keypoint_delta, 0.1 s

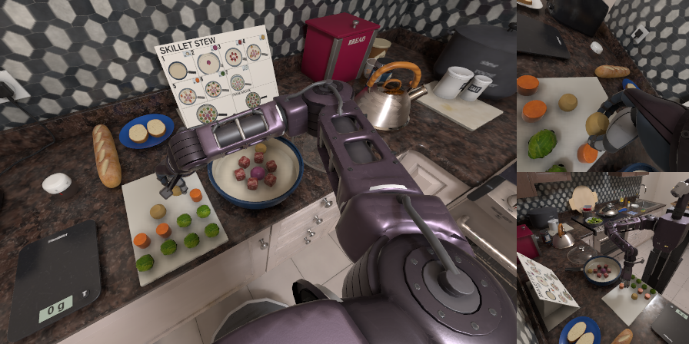R -214 448 302, 0 100 0, -87 0 50, 35, tips 13 15 104, 20 63 105, 6 62 105, -8 34 51, -18 33 46. Base. Camera 541, 0 79 62, 100 0 0

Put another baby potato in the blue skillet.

R542490530485501504518501497t501509499i500496499m500496499r500501499l500501498 B500500500
